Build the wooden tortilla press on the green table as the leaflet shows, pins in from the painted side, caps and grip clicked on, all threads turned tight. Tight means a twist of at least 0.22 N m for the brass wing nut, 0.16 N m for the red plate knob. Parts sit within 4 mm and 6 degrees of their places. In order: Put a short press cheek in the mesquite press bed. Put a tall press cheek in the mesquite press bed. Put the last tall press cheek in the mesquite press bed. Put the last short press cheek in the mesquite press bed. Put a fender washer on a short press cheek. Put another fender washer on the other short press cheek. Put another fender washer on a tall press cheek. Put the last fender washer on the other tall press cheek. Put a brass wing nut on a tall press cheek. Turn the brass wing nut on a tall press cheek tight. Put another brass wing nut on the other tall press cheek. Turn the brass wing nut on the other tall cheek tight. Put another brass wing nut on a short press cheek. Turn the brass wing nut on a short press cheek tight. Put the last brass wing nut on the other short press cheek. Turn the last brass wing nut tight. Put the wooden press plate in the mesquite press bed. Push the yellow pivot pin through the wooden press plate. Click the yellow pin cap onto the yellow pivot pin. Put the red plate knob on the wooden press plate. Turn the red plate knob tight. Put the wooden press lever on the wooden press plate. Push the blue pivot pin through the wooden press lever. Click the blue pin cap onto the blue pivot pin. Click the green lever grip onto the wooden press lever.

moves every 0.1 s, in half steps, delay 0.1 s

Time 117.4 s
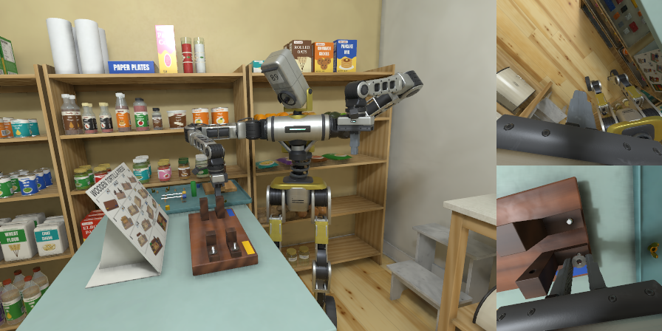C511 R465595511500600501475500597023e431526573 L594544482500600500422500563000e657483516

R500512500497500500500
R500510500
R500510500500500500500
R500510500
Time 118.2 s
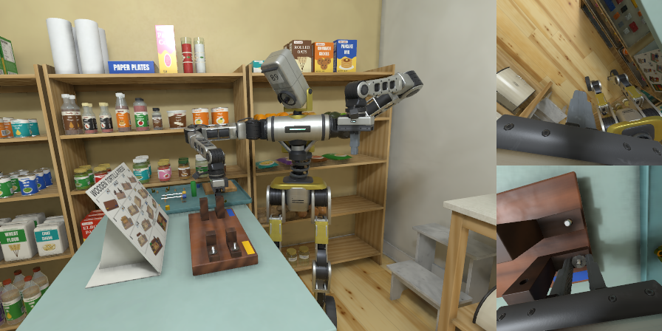C511 R465600511500600500475500597023e431527572 L594544482500600500422500563000e657483516

hold
hold
R500500500500500500511
hold
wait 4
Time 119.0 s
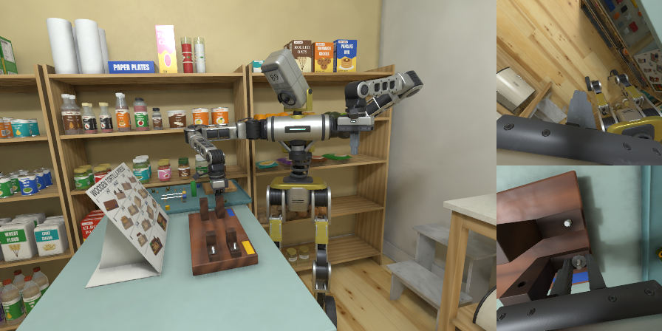C511 R465601511500600500475500597023e431527572 L594544482500600500422500563000e657483516

hold
hold
R500496500
R496470505500502500500
R487444513500508500506
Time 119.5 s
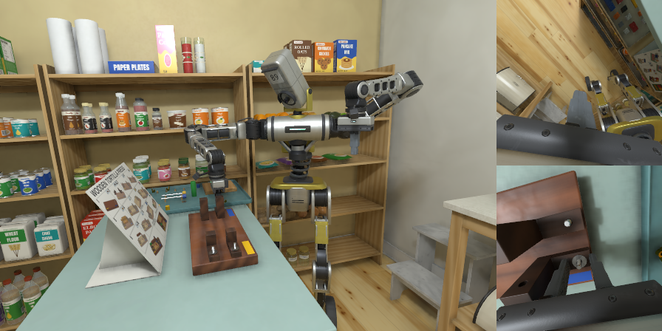C511 R465601511500600500475500597034e431527572 L594544482500600500422500563000e657483516

R460450542500528500500
R431474573500550500500
R415494593500560500500
R412500596500562500500e522508627
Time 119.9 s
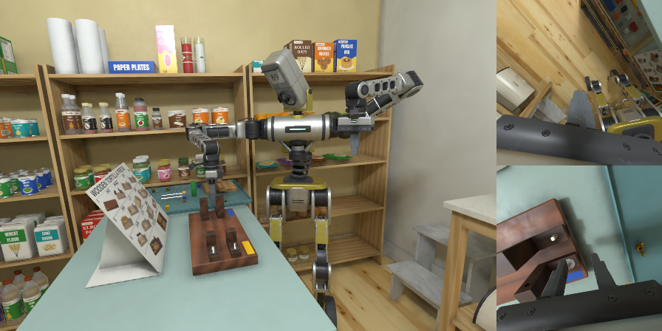C511 R457592520500600500495500600040e431525586 L594544482500600500422500563000e657483516

R414500595501562498500e532512618
R413500592501562498500e537512606
R412500593502562501500e541508594
R412502593502562501500e541504579
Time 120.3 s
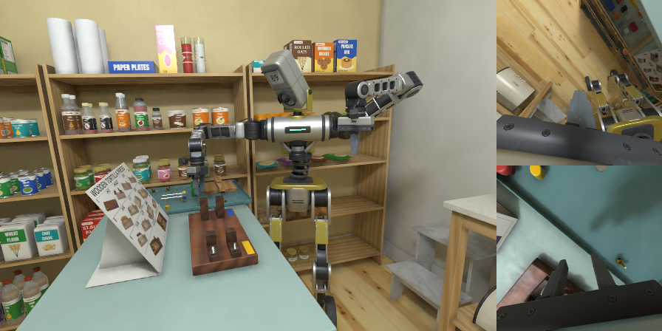C511 R439591540501600499539500592040e437527612 L594544482500600500422500563000e657483517

R413502592502562501500e540504567
R416504589502560501500e536504553
R429518576500550500500e527508536
R447534557500538500500
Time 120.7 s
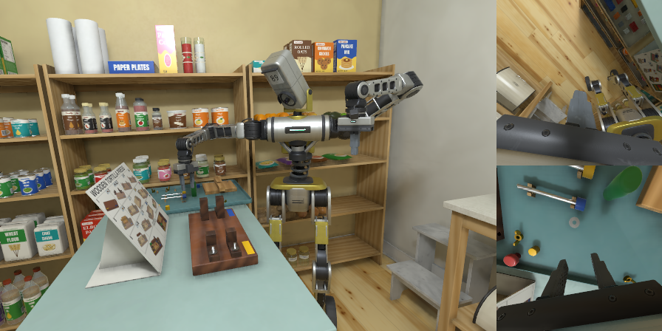C511 R420592560500600500576500565040e446528627 L594544482500600500422500563000e657484517

R472544531502520501500
R488544511502508501500
R497528503
R500510500
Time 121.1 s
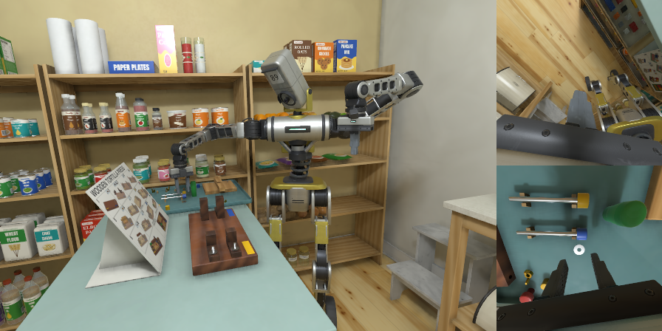C511 R413600568501600500587500550040e447529629 L594544482500600500422500563000e657483517

hold
hold
hold
R500514500
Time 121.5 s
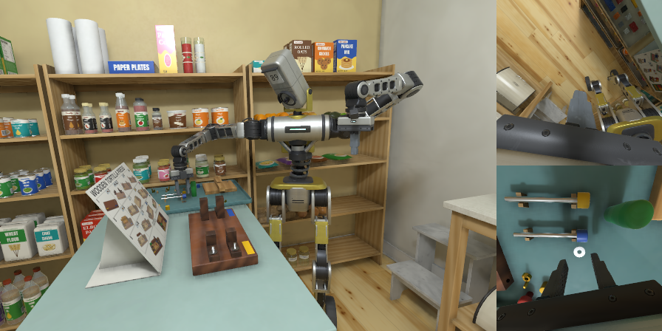C511 R413601568500600500587500550040e447529629 L594544482500600500422500563000e657483517

R501530498
R500536500
R500534500e497510495
R500532500
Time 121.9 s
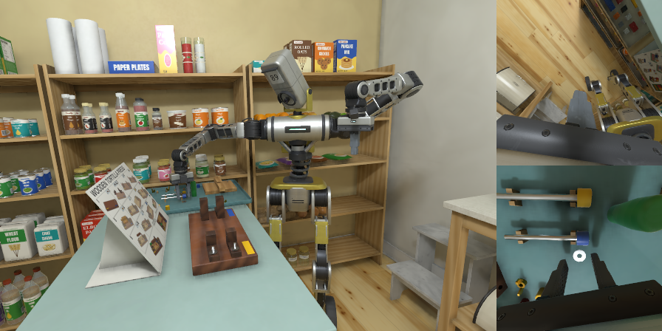C511 R413607568500600500587500550040e446529628 L594544482500600500422500563000e657483517

R500528500
R500516500
hold
R500502500
